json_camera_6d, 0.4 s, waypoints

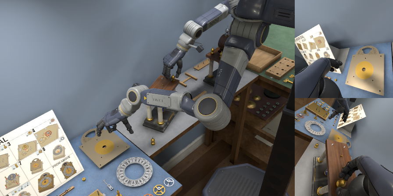R 125 -102 1452, 7 77 64, -90 33 -29, 21, tips 15 29 125, 23 65 126, 7 65 125, -10 39 63, -21 40 58. L -129 136 1261, 7 77 63, 99 3 -14, 96, tips 13 16 122, 22 -115 120, 4 -116 123, -14 -114 119, -21 -38 54. Base. Camera 1889, -7 -77 -63
{"right": {"position": [0.125, -0.102, 1.452], "rotation": [0.436, 0.551, -0.712, -0.897, 0.330, -0.294], "gripper": 0.021, "thumb": [0.015, 0.029, 0.125], "index": [0.023, 0.065, 0.126], "middle": [0.007, 0.065, 0.125], "ring": [-0.010, 0.039, 0.063], "little": [-0.021, 0.040, 0.058]}, "left": {"position": [-0.129, 0.136, 1.261], "rotation": [0.123, -0.634, 0.764, 0.990, 0.026, -0.137], "gripper": 0.096, "thumb": [0.013, 0.016, 0.122], "index": [0.022, -0.115, 0.120], "middle": [0.004, -0.116, 0.123], "ring": [-0.014, -0.114, 0.119], "little": [-0.021, -0.038, 0.054]}, "base": [0.000, 0.000, 0.000]}

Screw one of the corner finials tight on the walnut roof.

{"right": {"position": [0.123, -0.104, 1.453], "rotation": [0.845, 0.291, -0.448, -0.530, 0.566, -0.631], "gripper": 0.022, "thumb": [0.015, 0.029, 0.125], "index": [0.023, 0.065, 0.126], "middle": [0.006, 0.064, 0.125], "ring": [-0.010, 0.040, 0.066], "little": [-0.021, 0.039, 0.060]}, "left": {"position": [-0.129, 0.137, 1.261], "rotation": [0.122, -0.634, 0.764, 0.990, 0.026, -0.137], "gripper": 0.096, "thumb": [0.013, 0.016, 0.122], "index": [0.022, -0.117, 0.119], "middle": [0.004, -0.117, 0.124], "ring": [-0.014, -0.115, 0.119], "little": [-0.021, -0.037, 0.055]}, "base": [0.000, 0.000, 0.000]}
